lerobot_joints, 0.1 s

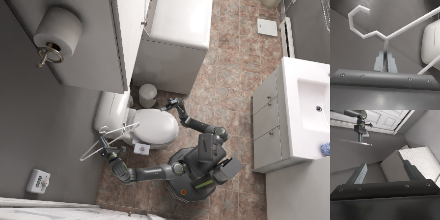R joints 56 -6 105 101 -44 46, 480 42 1017, -8 73 68, -18 -68 71, 90. L joints 96 77 72 66 -96 119, 484 538 1183, 99 -7 -15, -17 -51 -84, 7. Torso joints 297. Camera 44 569 2459, 27 -31 -91, -61 -78 9
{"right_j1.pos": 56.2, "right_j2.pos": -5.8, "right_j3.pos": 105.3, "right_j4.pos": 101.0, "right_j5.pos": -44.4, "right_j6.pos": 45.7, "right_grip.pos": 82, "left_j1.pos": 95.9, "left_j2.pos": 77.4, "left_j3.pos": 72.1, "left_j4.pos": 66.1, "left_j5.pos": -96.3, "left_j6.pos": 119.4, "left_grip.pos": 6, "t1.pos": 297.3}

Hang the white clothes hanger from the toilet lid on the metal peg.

{"right_j1.pos": 56.2, "right_j2.pos": -5.7, "right_j3.pos": 105.2, "right_j4.pos": 101.1, "right_j5.pos": -44.4, "right_j6.pos": 45.6, "right_grip.pos": 82, "left_j1.pos": 97.4, "left_j2.pos": 81.9, "left_j3.pos": 68.6, "left_j4.pos": 68.1, "left_j5.pos": -93.5, "left_j6.pos": 113.6, "left_grip.pos": 0, "t1.pos": 297.3}
